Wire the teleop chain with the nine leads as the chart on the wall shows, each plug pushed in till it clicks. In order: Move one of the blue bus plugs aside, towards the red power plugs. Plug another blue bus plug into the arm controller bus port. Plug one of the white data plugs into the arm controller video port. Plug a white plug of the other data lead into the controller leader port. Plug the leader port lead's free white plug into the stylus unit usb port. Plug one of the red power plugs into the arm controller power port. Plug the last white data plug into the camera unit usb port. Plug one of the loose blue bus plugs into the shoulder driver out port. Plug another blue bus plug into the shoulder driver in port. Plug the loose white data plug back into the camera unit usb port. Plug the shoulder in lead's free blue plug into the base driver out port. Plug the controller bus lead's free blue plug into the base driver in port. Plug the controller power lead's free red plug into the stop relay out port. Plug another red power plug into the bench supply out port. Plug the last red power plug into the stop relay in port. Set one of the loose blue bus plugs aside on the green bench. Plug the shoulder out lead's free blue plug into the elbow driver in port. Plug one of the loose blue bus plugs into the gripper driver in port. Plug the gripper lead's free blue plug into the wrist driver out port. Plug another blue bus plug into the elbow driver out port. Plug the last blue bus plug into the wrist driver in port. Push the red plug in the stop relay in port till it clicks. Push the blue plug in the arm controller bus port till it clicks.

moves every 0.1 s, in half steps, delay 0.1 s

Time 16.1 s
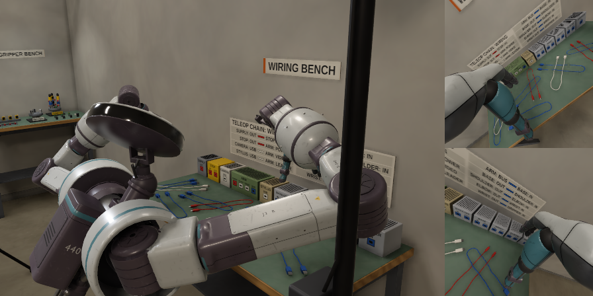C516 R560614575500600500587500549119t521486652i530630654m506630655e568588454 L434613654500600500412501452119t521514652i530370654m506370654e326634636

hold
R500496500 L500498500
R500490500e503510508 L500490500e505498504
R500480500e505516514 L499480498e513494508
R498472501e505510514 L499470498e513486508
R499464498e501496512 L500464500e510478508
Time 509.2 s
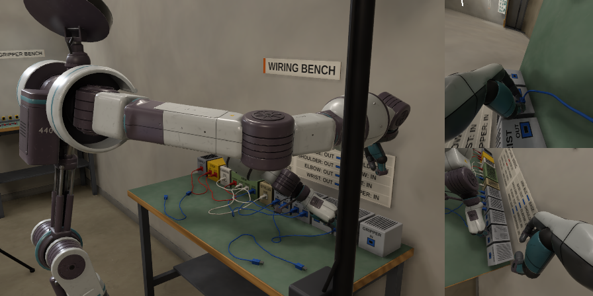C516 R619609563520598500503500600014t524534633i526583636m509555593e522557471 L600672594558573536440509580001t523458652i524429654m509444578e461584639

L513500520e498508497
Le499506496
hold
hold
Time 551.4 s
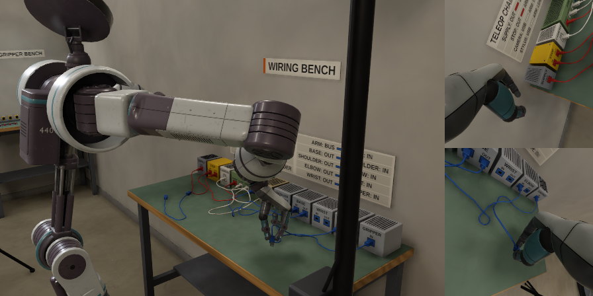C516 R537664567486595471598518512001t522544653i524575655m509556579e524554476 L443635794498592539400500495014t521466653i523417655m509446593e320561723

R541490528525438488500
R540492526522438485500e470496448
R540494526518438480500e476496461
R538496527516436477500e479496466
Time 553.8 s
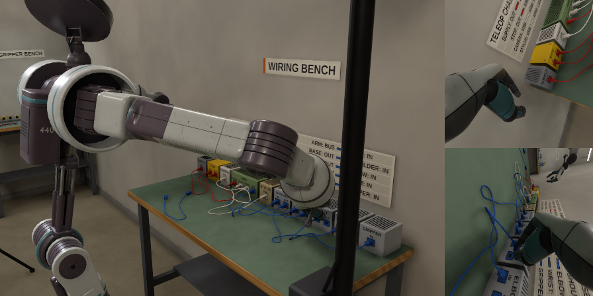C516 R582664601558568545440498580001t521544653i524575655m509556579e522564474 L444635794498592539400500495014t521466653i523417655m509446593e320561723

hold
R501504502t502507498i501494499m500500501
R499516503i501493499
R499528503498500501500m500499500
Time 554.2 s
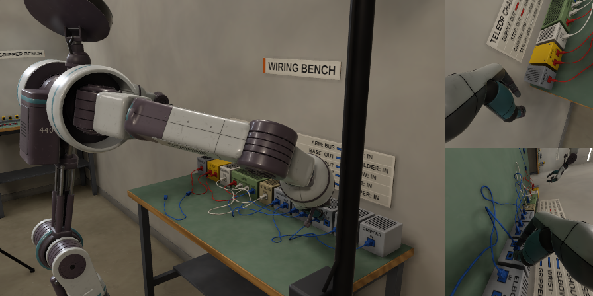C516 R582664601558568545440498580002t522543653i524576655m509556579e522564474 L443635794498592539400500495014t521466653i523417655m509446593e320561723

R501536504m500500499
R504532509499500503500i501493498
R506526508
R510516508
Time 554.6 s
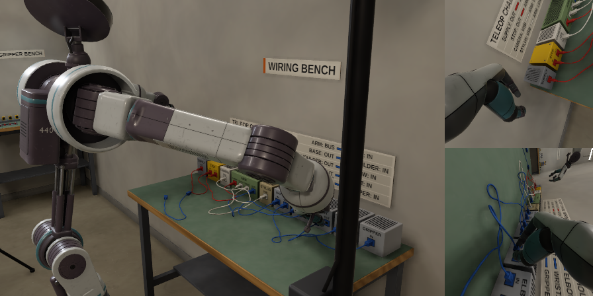C516 R582670602557569544440498580002t522543653i524575655m509556579e523568477 L443635794498592539400500495014t521466653i523417655m509446593e320561723

R506508506
R504502502
hold
hold
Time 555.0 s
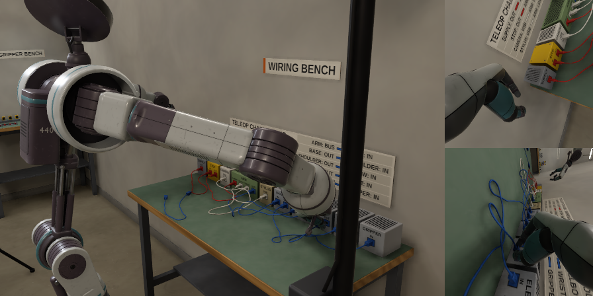C516 R584673603557569544440498580002t522543653i524575655m509556578e523570478 L443635794498592539400500495014t521466653i523417655m509446593e320561723

hold
R501500502
R503500505
R506500506
R507500507
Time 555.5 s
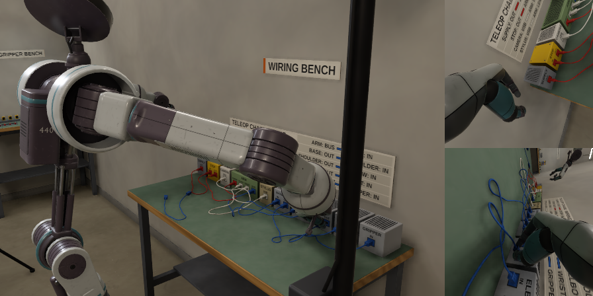C516 R584673604557569544440497580002t522543653i524575655m509556578e523570479 L443635794498592539400500495014t521466653i523417655m509446593e320561723

R507498507
R506498506
R506500506
R505500504
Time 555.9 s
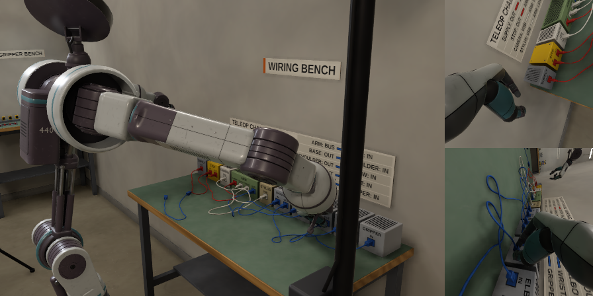C516 R586672605557569544440498580002t522543653i524575655m509556578e524570480 L443635794498592539400500495014t521466653i523417655m509446593e320561723

R502500503
hold
Rt500509497i501491497
R503500501t500511497i501490497
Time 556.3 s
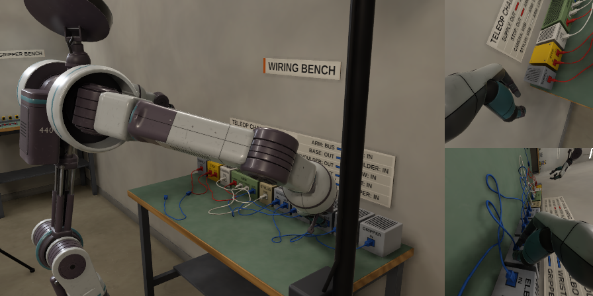C516 R586672605557569544440498580002t523543653i524575655m509556578e524570481 L443635794498592539400500495014t521466653i523417655m509446593e320561723

Rt501515496i502486496
R500500500t502522493i504479493m500500501
R497500499t502525491i504475491
R496500498i504475490
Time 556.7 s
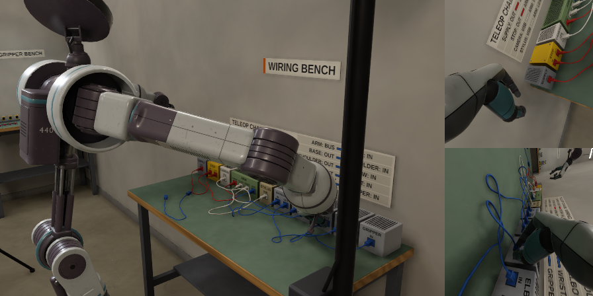C516 R586672605557569544441498580001t522544653i524574655m509556579e524570481 L443635794498592539400500495014t521466653i523417655m509446593e320561723

R493502497t503518493i503482493m500500499
Rt503511496i502489496
Rt503511497i502490497
hold
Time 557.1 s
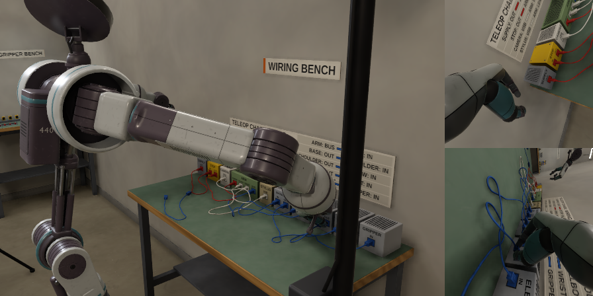C516 R585673605557569544440498580001t521543653i524574655m509556578e524570480 L443635794498592539400500495014t521466653i523417655m509446593e320561723

hold
Rt503515495i502486495
R503498501i502485495
Rt503516495
R504498502i502485495
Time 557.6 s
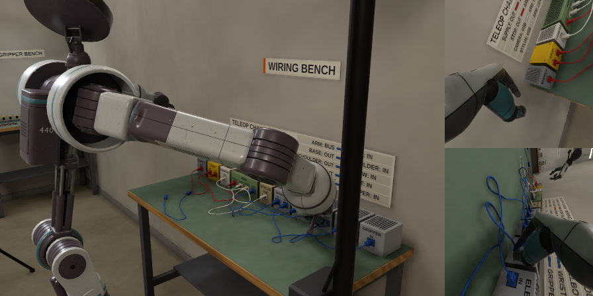C516 R585672605557569544440498580001t521544653i524574655m509556578e524570480 L443635794498592539400500495014t521466653i523417655m509446593e320561723

R504500502
R505500504
R505500504
R505500504
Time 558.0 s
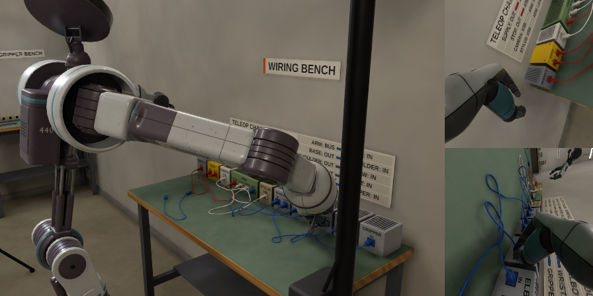C516 R586672605557569544440498580001t521544653i524574655m509556578e524570481 L443635794498592539400500495014t521466653i523417655m509446593e320561723

hold
Rt504520494i503482494
R504500502t504523492i504478492
Rt504526490i504475490
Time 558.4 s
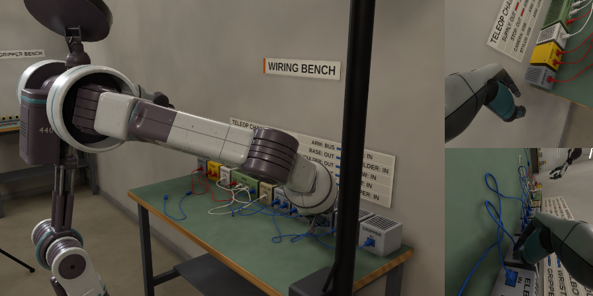C516 R586672605557569544440497580001t522544653i525574655m509556578e524570481 L443635794498592539400500495014t521466653i523417655m509446593e320561723

Rt504529488i504472488
Rt504532486i504469486
Rt505535484i506466484
R505500504
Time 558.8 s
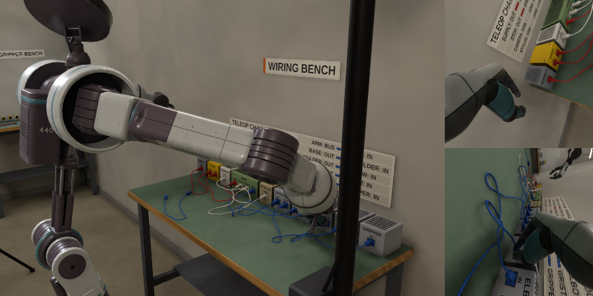C516 R586672605557569544440497580000t522545653i524574655m509556578e524570482 L443635794498592539400500495014t521466653i523417655m509446593e320561723

R508500504
R509500506
hold
hold
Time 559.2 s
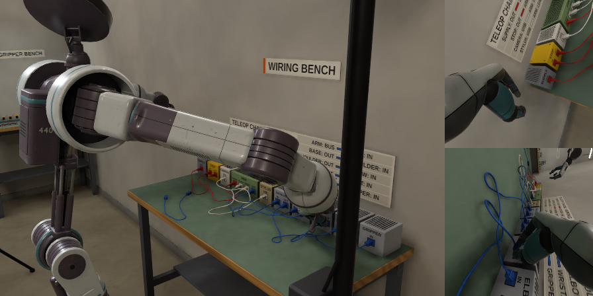C516 R587672606557570544440497580000t523545653i525574655m509556578e525570482 L443635794498592539400500495014t521466653i523417655m509446593e320561723

R508502504
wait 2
Rt503533485
R509502503t503533486i505467485
hold
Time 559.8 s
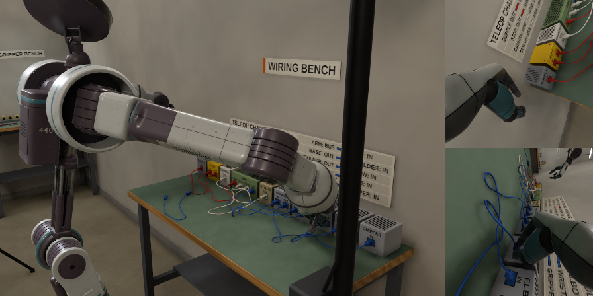C516 R587672606557570544440497580000t523545653i525574655m509556578e525570482 L443635794498592539400500495014t521466653i523417655m509446593e320561723

R511504502t503532486i505468485
R509502503
R509500503
R509500503t503531487i505469486
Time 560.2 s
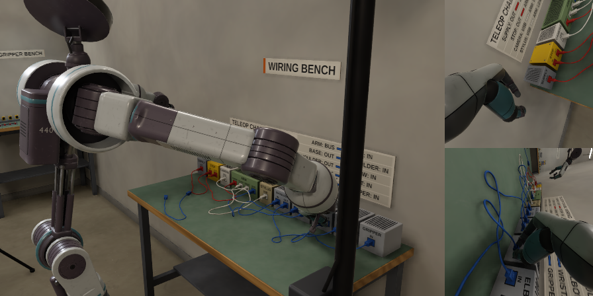C516 R587672606556570544440497580000t523545653i524574655m509556578e525571483 L443635794498592539400500495014t521466653i523417655m509446593e320561723

R509502503
R509502503
hold
hold
